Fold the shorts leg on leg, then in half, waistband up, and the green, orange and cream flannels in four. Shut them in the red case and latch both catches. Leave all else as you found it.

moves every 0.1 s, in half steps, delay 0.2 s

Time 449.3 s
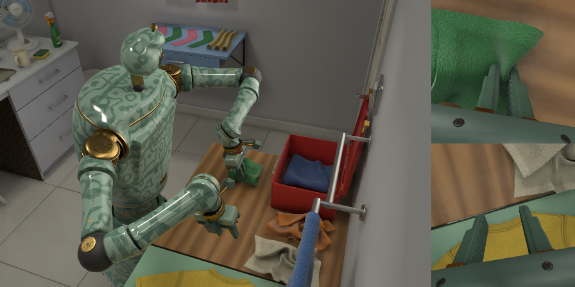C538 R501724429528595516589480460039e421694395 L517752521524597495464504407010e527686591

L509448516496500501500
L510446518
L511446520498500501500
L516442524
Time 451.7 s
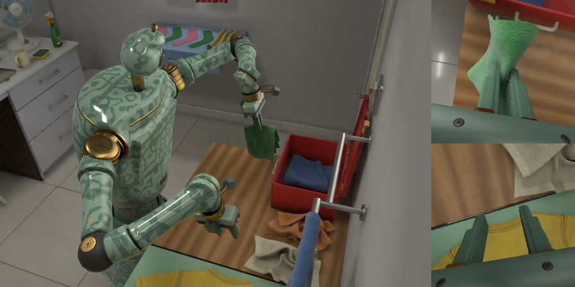C538 R501724429528595516589480460039e421694395 L533711540523597491464500407010e518664617

hold
hold
hold
hold
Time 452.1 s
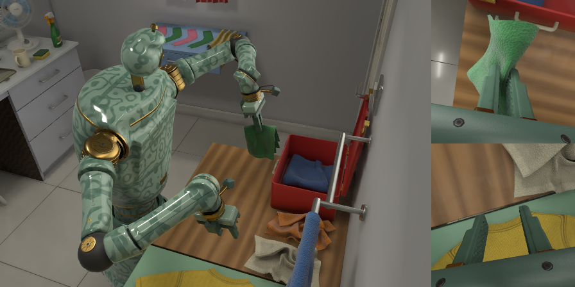C538 R501724429528595516589480460039e421694395 L533711540523597491464500407010e518664617

hold
hold
hold
hold
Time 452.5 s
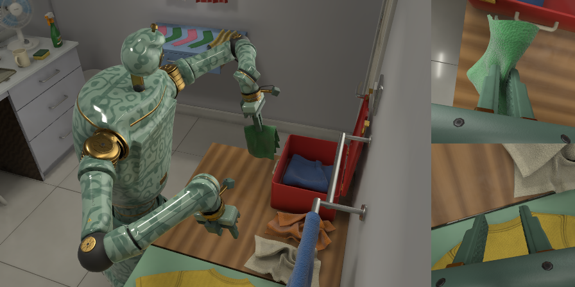C538 R501724429528595516589480460039e421694395 L533711540523597491464500407010e518664617

hold
hold
hold
hold
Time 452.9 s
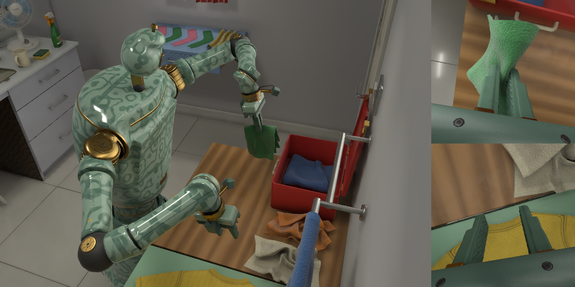C538 R501724429528595516589480460039e421694395 L533711540523597491464500407010e518664617

hold
hold
hold
hold
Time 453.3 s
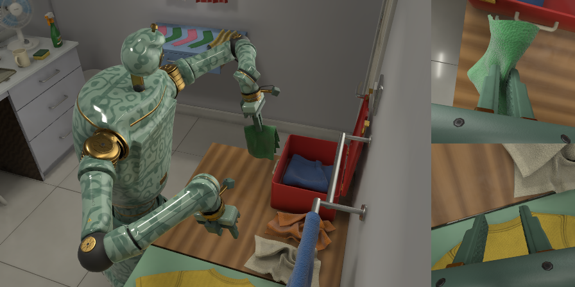C538 R501724429528595516589480460039e421694395 L533711540523597491464500407010e518664617

hold
hold
hold
hold
hold
